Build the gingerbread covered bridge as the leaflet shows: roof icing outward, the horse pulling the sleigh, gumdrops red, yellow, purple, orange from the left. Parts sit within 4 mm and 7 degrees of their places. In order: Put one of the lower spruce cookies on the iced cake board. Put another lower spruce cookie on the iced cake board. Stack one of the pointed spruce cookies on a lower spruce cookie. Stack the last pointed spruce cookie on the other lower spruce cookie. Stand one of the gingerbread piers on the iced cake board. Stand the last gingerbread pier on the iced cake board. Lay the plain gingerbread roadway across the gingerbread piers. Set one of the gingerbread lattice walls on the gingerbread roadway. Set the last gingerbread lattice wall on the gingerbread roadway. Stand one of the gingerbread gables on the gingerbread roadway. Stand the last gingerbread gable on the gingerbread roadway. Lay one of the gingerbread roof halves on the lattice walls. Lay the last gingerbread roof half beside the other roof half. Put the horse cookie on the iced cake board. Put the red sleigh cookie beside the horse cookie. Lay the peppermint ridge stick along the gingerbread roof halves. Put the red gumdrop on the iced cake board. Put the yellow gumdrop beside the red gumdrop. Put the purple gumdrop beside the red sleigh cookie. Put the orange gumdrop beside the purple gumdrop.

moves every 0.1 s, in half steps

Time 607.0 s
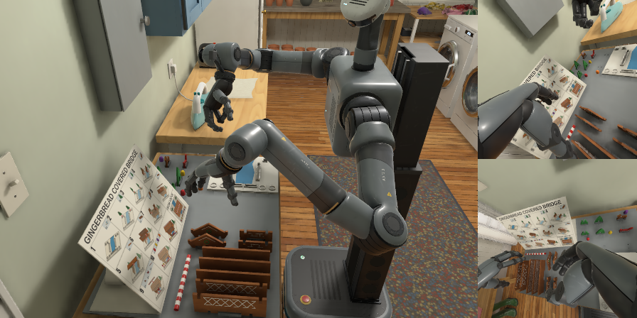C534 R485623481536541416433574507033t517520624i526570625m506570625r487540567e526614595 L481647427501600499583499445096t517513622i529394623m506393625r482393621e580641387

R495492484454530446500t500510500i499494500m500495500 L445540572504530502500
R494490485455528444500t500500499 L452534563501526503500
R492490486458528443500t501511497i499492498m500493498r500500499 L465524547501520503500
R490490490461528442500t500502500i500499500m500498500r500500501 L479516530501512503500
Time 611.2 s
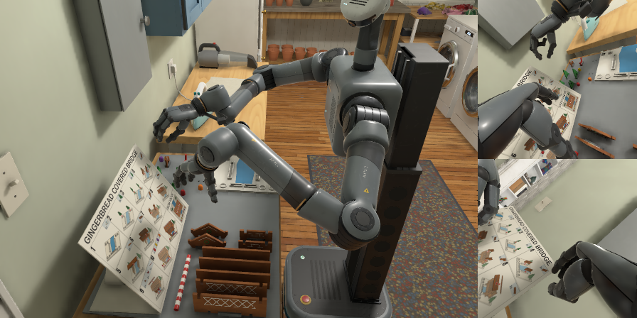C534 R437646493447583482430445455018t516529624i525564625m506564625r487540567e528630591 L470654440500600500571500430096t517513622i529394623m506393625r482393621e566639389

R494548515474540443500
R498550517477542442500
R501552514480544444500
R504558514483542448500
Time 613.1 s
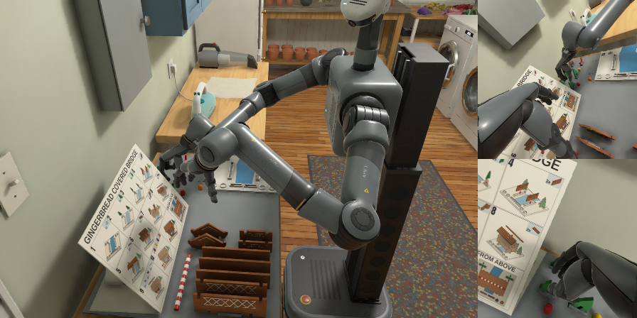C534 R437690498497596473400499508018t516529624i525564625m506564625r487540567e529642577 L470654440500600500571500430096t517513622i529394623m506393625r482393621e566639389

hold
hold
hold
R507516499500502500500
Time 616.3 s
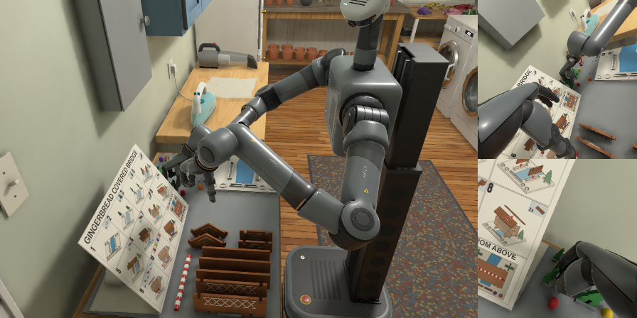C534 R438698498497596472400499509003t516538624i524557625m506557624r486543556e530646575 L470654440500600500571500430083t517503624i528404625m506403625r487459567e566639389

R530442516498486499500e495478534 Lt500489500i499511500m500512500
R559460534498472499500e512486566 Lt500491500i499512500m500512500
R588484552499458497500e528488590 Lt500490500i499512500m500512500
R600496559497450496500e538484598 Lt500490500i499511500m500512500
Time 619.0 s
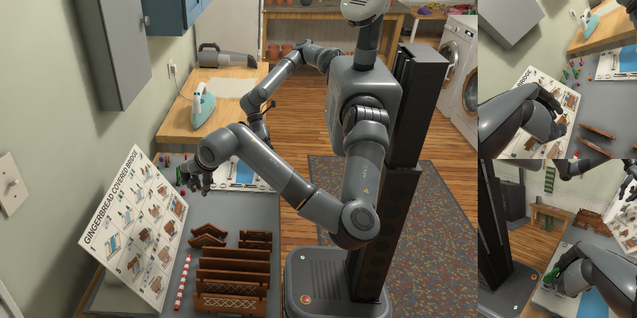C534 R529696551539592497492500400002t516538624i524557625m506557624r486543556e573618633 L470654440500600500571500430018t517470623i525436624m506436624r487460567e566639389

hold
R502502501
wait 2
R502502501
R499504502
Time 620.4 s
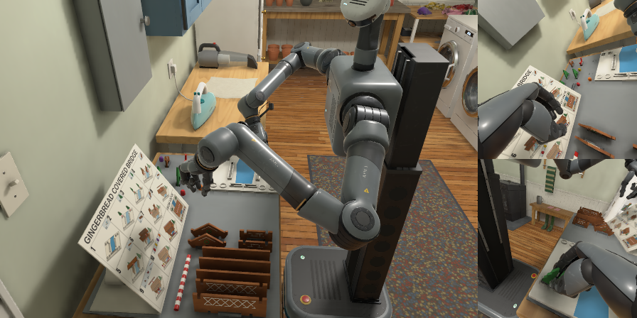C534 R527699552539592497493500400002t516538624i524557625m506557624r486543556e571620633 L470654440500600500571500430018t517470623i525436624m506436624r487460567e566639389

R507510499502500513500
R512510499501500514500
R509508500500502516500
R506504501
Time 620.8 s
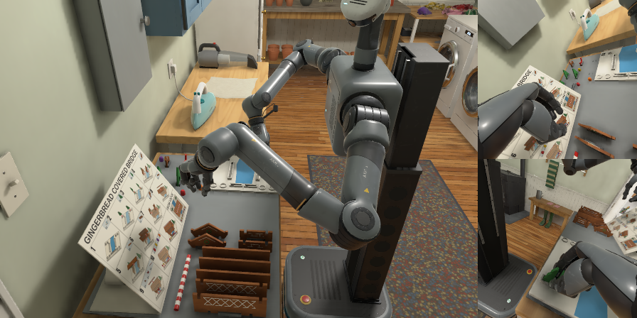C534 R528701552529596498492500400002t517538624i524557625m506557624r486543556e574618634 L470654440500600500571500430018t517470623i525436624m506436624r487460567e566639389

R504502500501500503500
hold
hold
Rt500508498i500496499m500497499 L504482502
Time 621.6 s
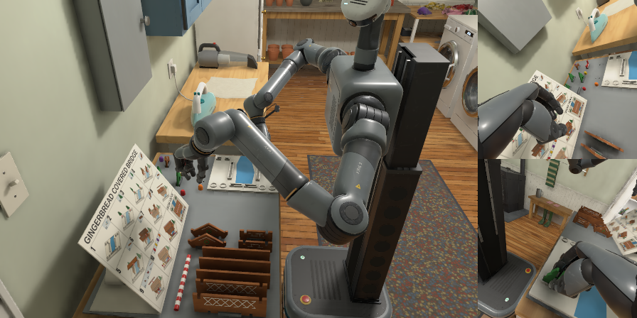C534 R528701552528596499492501400006t516536624i524558625m506558625r486543556e574618634 L465645446499600499576499435018t517470624i525436624m506436624r487460567e557634391

Rt500498500i500503500m500503500 L434494585495474504500
Rt501493500i501506500m500506500r500499502 L434502589495472504500
Ri500505500r500499505 L434504589495472504500
Rt500496500m500503500r500499505 L431504590495472504500
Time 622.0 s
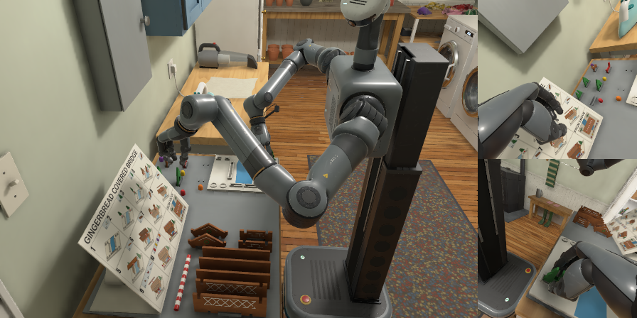C534 R528701552528596499492501400016t517531624i525563625m506563625r487542558e574618634 L449645464499600495588499452018t517470624i525436624m506436624r487460567e538633403

Rr500499505 L430504592495472504500
R502502501r500499505 L432504593494472506500
R502498501r500499504 L433506591494472506500
R504484500r500499503 L433506591494472506500
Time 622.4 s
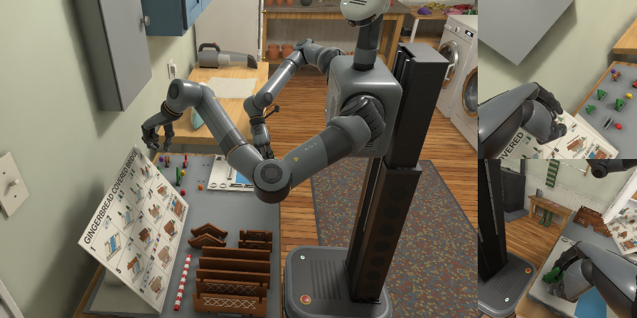C534 R528700552528596498492501400019t517529624i525564625m506564625r487541565e575618634 L433645484498600490596499473018t517470624i525436624m506436624r487460567e521631423

R504466500 L434510587495474504500
R503454499 L444528579495476504500
R501450503 L454548564495480504500
R492452514501504503500 L474566540498488504500
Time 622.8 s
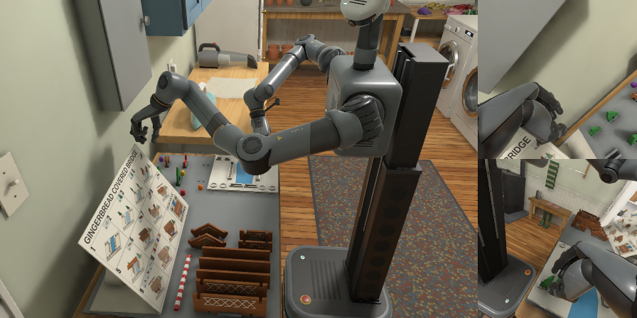C534 R528691552528596498492501400019t517529624i525564625m506564625r487540566e576612635 L419651500499599486600500490018t517470624i525436624m506436624r487460567e513626446

R482456529502510505500 L490578519501494503500
R466464554503516511500 L500590504
R452472576504520514500 L504588500
R445476589503524515500 L507588499
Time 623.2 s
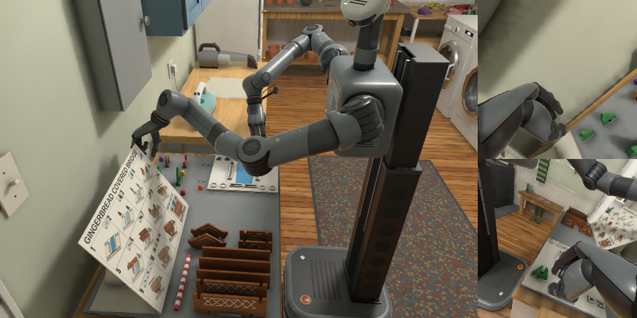C534 R520683563521598498481502402019t517529624i525564625m506564625r487540566e583602636 L417668503499599486600501493018t517470624i525436624m506436624r487460567e515633450

R443476592505526516500 L507584499
R442474589505526516500 L507576490
R446476587505524516500 L507564479e504514514
R449476582506522515500 L509550475e502508508
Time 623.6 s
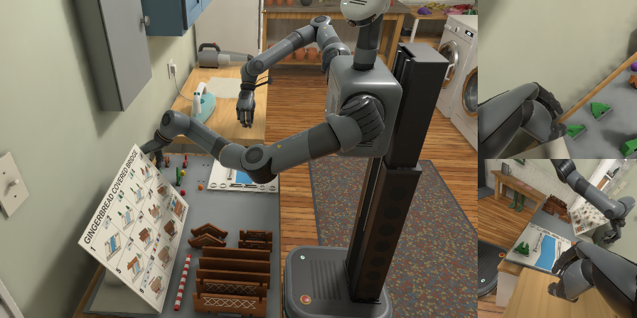C534 R506677583508600498462501407019t517529624i525564625m506564625r487540566e589594635 L417685501498599486600501493018t517470624i525436624m506436624r487460567e517639449

R454478573504520514500 L509534475
R466484554503516511500 L508518486
R480490537503512506500 L506506497
R492494519
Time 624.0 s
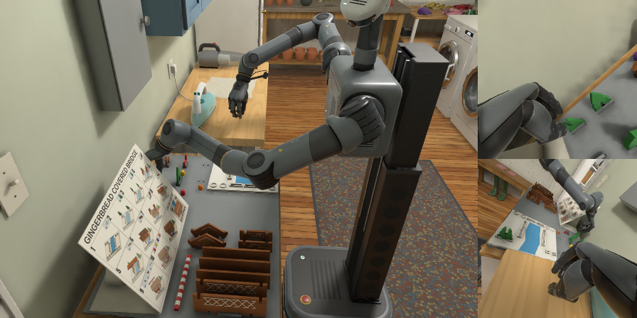C534 R497674596501600500451501413019t517529624i525564625m506564625r487540566e591591634 L417689498498599486600501493018t517470624i525436624m506436624r487460567e518641447

R501498507
R504500500499500502500
hold
hold
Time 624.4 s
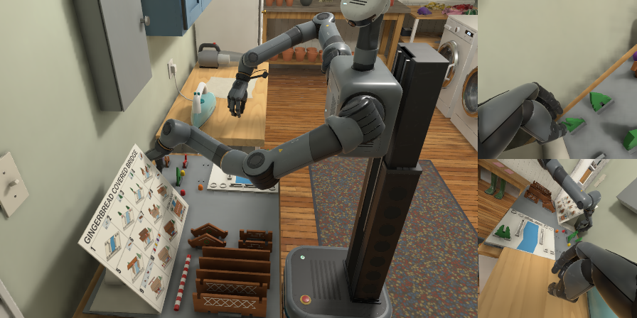C534 R497673597500600500450500413019t517529624i525564625m506564625r487540566e591591634 L418690498498599486600501493018t517470624i525436624m506436624r487460567e518641447

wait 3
R506500501 L504500500
hold
R504500500
L505500498
hold
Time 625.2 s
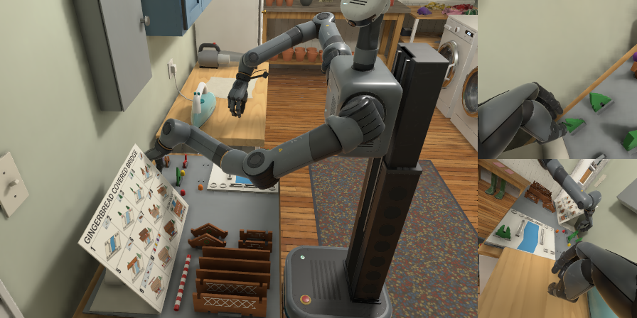C534 R497673597500600500450500413019t517529624i525564625m506564625r487540566e591591634 L417689498498599486600501493018t517470624i525436624m506436624r487460567e518641447

L505508498
L507524499
L507536499498500499500
L507542499
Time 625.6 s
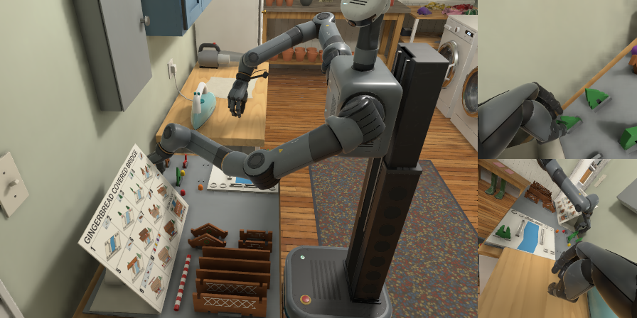C534 R497673597500600500450500413019t517529624i525564625m506564625r487540566e591591634 L418695498499599485600500493018t517470624i525436624m506436624r487460567e519642448

L507542499
L507540499
L505528498t500495500i500504500m500504500
L506514497
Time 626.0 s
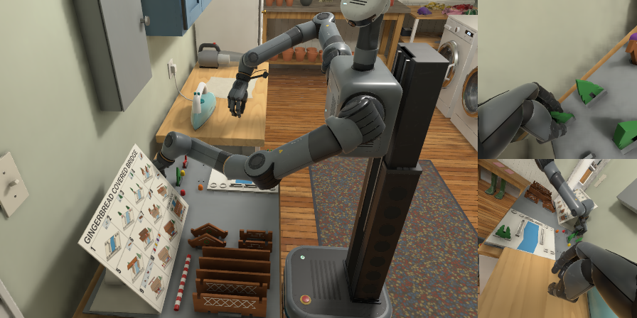C534 R497673597500600500450500413019t517529624i525564625m506564625r487540566e591591634 L418702498499599485600500493014t517468624i525437624m506438624r487460567e520645451

L507506499t500495500i500504500m500504500
Lt500496500i500504500m500504500
Lt500496500i500504500m500504500
Lt500496500i500505500m500505500
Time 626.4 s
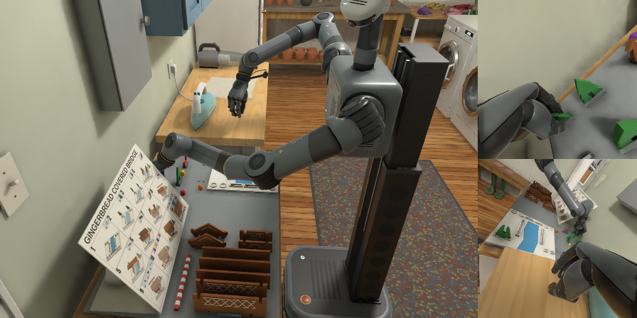C534 R497673597500600500450500413019t517529624i525564625m506564625r487540566e591591634 L418703498498599485600501493005t517464624i524442625m506442625r487460567e520645451

Lt500501500i500505500m500499500
Lt500496498i500501499m500501499
Lt501491497i500503498m500503498r500500498
Lt501487496i500504498m500506498r500500497
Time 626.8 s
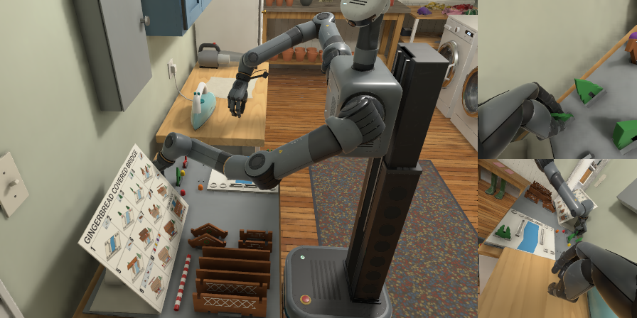C534 R497673597500600500450500413019t517529624i525564625m506564625r487540566e591591634 L418703498498599485600500493003t517462623i524442624m506442624r487460566e520645451

Lr500500497
Rt500499500i500502501m500499500 Lt501490497i500506498r500500497
Rt500490501i501512502m500492494 Lm500506497r500500497
Rt500475501i503526502m500482477 Lr500500497
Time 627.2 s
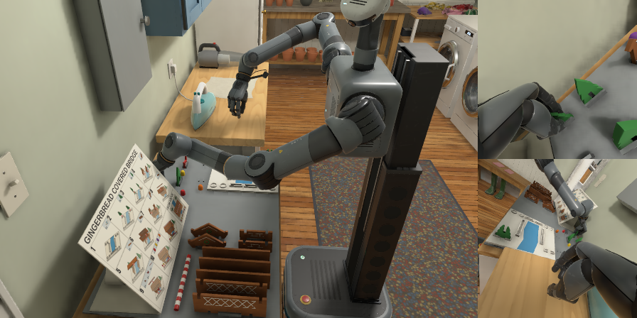C534 R497673597500600500450500413025t517524625i526572627m506558621r487540566e591591634 L418703498498599485600501493003t517462623i524443624m506443624r487460562e520645451

Rt500465499i503533499m500483463 Lr500500497
Rt501468496i503528496m500491463
Rm500497477 Lr500499497
Rt500491498m500498491
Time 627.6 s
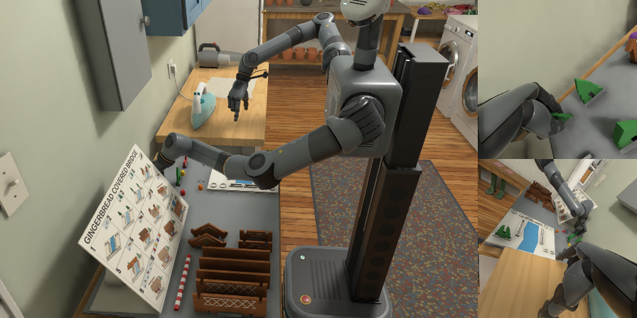C534 R497673597500600500450500413068t517489622i529602625m506544579r487540566e591591634 L418703498498599485600501493003t517462623i524443624m506443624r487459558e520645451

Rm500499495
Lr500499499
hold
hold
Lt502490497r500499499
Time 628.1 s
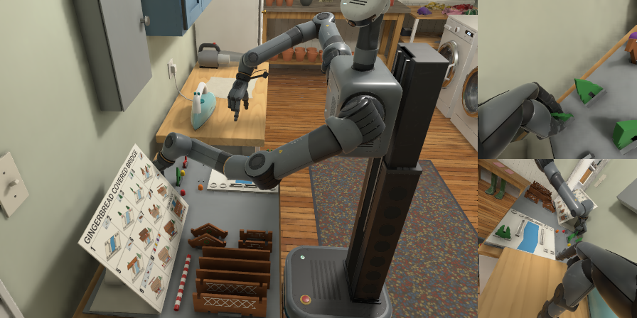C534 R497673597500600500450500413070t517487622i529602625m506543575r487540566e591591634 L418703498498599485600501493003t517462623i524443624m506443624r487458557e520645451

hold
hold
hold
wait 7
Rt500509502i500499500 L508484498
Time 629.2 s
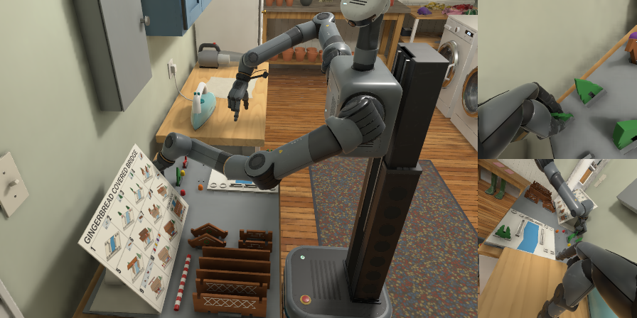C534 R497673597500600500450500413070t517487622i529602625m506543575r487540566e591591634 L418703498498599485600501493003t517462623i524443624m506443624r486457556e520645451

Rt500514502i499494500 L508464498
Rt500517501i499490500 L505446498
Rt500513500i499491499 L504430500
Rt500511500i499491500 L508410502500502500500e479460505
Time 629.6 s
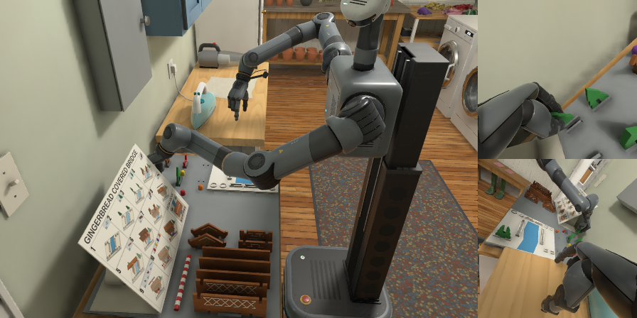C534 R497673597500600500450500413047t517505624i528592625m506543575r487540566e591591634 L418692498498599485600501493003t517462623i524443624m506443624r486457556e519642448

Rt500512500i499489500 L514400508500506500500e479456500
Rt500515500i499488500 L536418526501522498500
Ri499490500 L562448549502540496500
Rt500508500i499489500 L578486563503552495500
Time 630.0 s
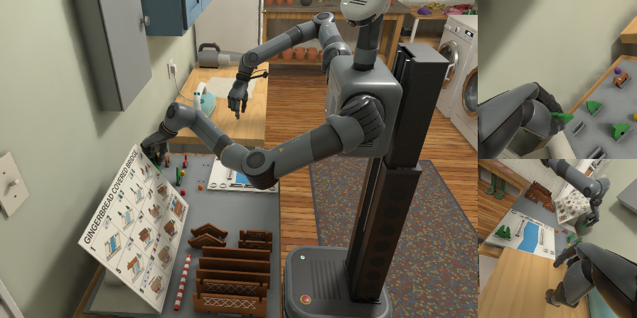C534 R497673597500600500450500413025t517520624i526578625m506543575r487540566e591591634 L425674504496599487597500477002t517462623i524443624m506443624r486457556e518638442

Rt500506500i499488500 L583516570503558495500
Rt500507500 L584530571503560495500
Rt500502499i500495499m500500499 L586532572503560495500
Rt500499500i500497500 L586532572503560495500
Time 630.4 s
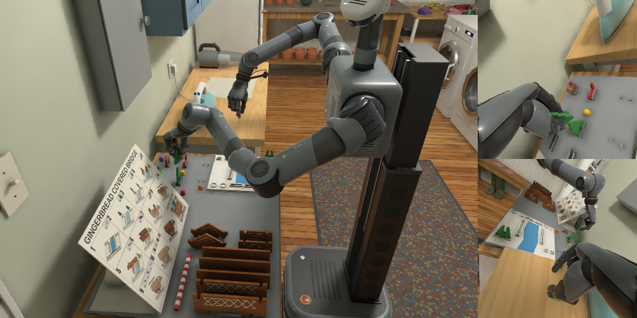C534 R497673597500600500450500413012t517527623i525567625m506543575r487540566e591591634 L442679520495599490578498437002t517462623i524443624m506443624r486457556e521642438

Rt500499500i500499500 L586532572505560496500
Rt500504500i499495499m500500499 L586532572505560496500
Rt500501500i500499500m500501500 L585532574503560495500
Rt500501500i500498500 L585530574503560495500
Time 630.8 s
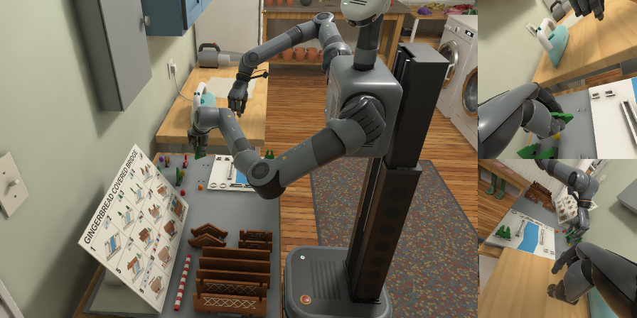C534 R497673596500600500450500413009t517527623i525563624m506544574r487540566e591591634 L460685537495600495542498409002t517462623i524443624m506443624r486457556e521645441

Rt500505499i499495499m500500499r500500499 L584530573503560495500
Rt500501500i500499500m500500501r500500501 L579528568505556496500
Ri500502500 L571528559505548496500
Rm500500501r500500501 L548528537502532496500
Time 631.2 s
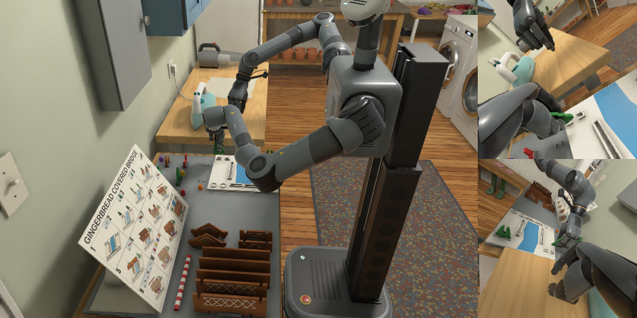C534 R497673597500600500450500413008t517529623i525562625m506544575r487540567e591591634 L476691552497600499501499400002t517462623i524443624m506443624r486457556e521646450

L524528518501516498500
L511518506501506498500
L505508498500502500500
hold
